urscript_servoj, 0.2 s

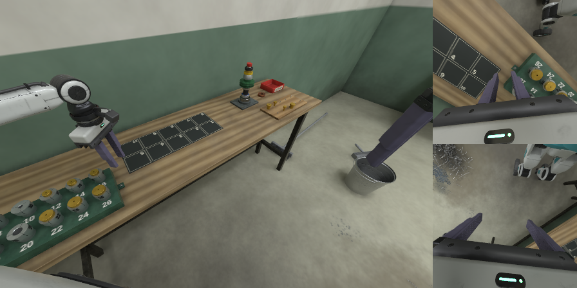R joints 132 59 -108 106 -65 102 -134, 398 -299 326, 0 0 -100, 0 100 0, 128. L joints 88 74 -92 96 89 -86 119, 440 440 115, 0 0 -100, -99 -12 0, 36. Torso joints 377. Base. Camera 149 18 549, 70 15 -70, 21 -98 0
servoj([2.3011, 1.0349, -1.8832, 1.8532, -1.1328, 1.7793, -2.3337]) # right
rq_move(0) # right
servoj([1.5286, 1.2846, -1.6062, 1.6671, 1.5539, -1.4984, 2.0734]) # left
rq_move(183) # left
set_torso([0.377])
set_base([0.000, 0.000, 0.0000])

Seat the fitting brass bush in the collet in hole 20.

servoj([2.3012, 1.0360, -1.8830, 1.8513, -1.1321, 1.7819, -2.3362]) # right
servoj([1.5287, 1.2804, -1.6062, 1.6636, 1.5538, -1.4998, 2.0744]) # left
set_base([0.040, -0.002, -0.0662])
